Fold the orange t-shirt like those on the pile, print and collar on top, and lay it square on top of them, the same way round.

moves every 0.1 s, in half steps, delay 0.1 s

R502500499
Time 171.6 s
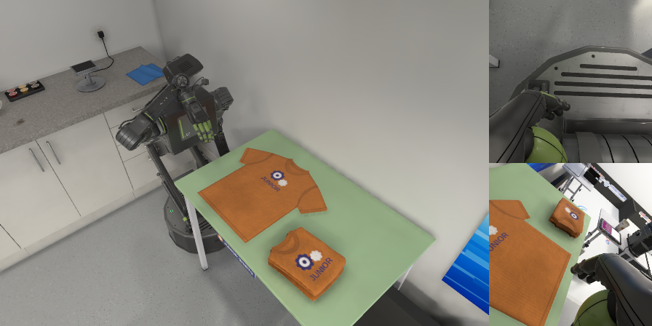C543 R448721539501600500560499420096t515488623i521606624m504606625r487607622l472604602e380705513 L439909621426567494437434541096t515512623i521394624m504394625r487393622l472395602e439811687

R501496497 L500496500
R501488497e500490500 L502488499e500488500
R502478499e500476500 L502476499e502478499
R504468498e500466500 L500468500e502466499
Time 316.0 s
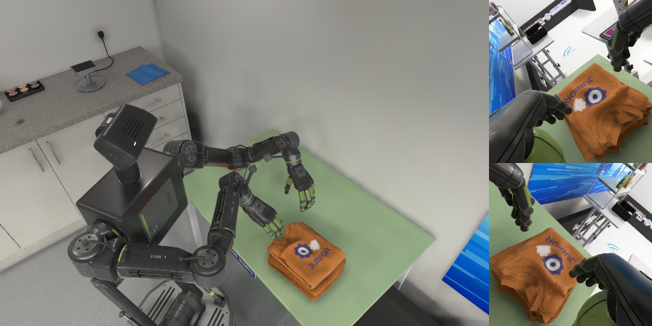C543 R511747435510599509585496447088t515495624i521598626m504598626r487599622l472597606e467703368 L537746461491599490450504586088t515505624i521402625m504402625r488401622l473402606e482745519

R504494491 L504494491
R500496496
L499496498
L497496499
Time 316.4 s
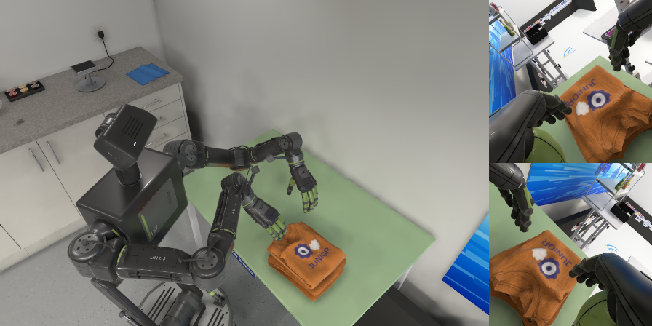C543 R513746433510599508585496447088t515495624i521598626m504598626r487599622l472597606e467702367 L539745459491599490449504586088t515505624i521402625m504402625r488401622l473402606e484744517

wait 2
R497502499500498500500 L497500499500502500500
R496506500503496501500 L496504500501504502500
R496508502504496503500 L494508501502504504500
R495510503505496504500 L494512501505504504500
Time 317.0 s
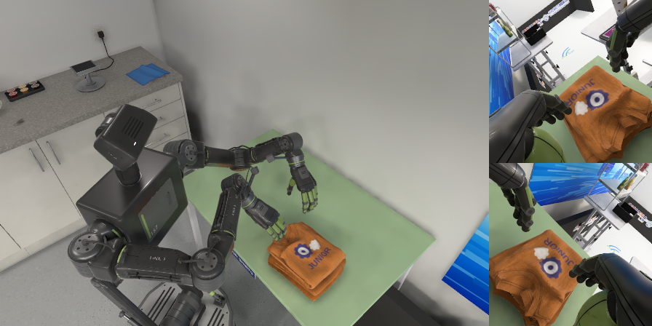C543 R512747433510599510586497449088t515495624i521598626m504598626r487599622l472597606e467703366 L539746459490599490451504587088t515505624i521402625m504402625r488401622l473402606e484744517

R495514503507494505500 L495516503507506505500
R495518503507492505500 L495518503507508505500
R496524505507492505500 L495522503506510508500
R494528505508490507500 L493526504506510508500
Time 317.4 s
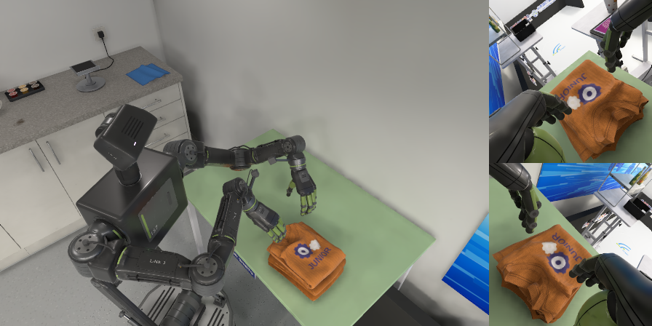C543 R512751434505599514588503453088t515495624i521598626m504598626r487599622l472597606e466706365 L538751460485599495456497590088t515505624i521402625m504402625r488401622l473402606e484744517

R494532505508492507500 L493530504508508507500
R494534505507492505500e495518491 L490536503508508507500
R496538505506494504500 L492538502505506504500
R495538503504496503500 L493538504504504503500
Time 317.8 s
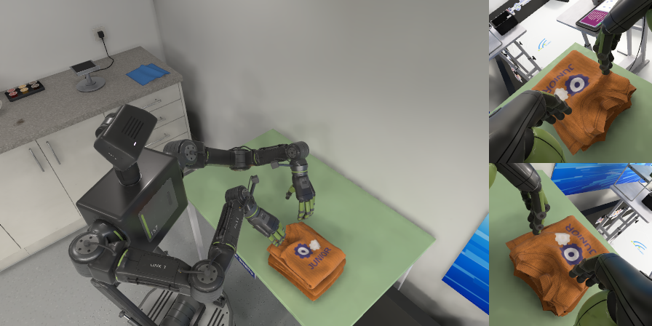C543 R511759436499598520591509459088t515495624i521598626m504598626r487599622l472597606e465710362 L537758461479598502462490592088t515505624i521402625m504402625r488401622l473402606e484744517

R494538501 L495538503
R496536502 L495540503
R496536502e493530504 L494536501
R496534500e490540507 L496532500
